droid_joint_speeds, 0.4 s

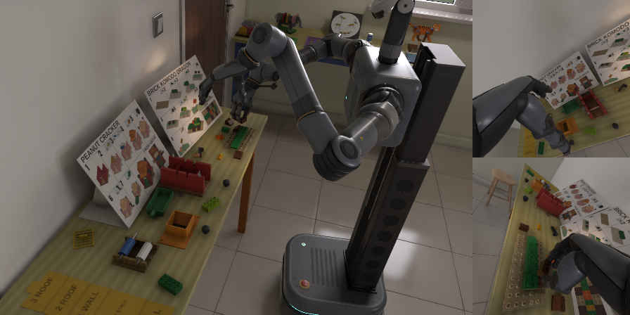R joints 22 77 -40 120 75 -41 -9, 518 -235 86, 3 0 -100, 63 77 2, 24, tips 16 26 123, 25 67 125, 6 66 124, -13 42 57. L joints 52 74 -17 124 72 -98 51, 543 246 423, 0 0 -100, -100 0 0, 96, tips 17 13 122, 29 -106 123, 6 -107 125, -18 -107 121. Torso joints 655. Camera 424 1286 977, 5 -81 -59, -99 -12 7

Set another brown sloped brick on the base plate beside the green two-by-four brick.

[0.40, -0.42, -0.13, -0.44, 0.49, -0.38, -0.96, 0.90, 0.003, -0.001, 0.000, 0.000, 0.000, 0.000, 0.000, 0.000, 0.000, 0.000, 0.003, -0.002, 0.00, 0.00, 0.00, 0.00, 0.00, 0.00, 0.00, 0.00, 0.000, 0.000, 0.000, 0.000, 0.000, 0.000, 0.000, 0.000, 0.000, 0.000, 0.000, 0.000, 0.000]
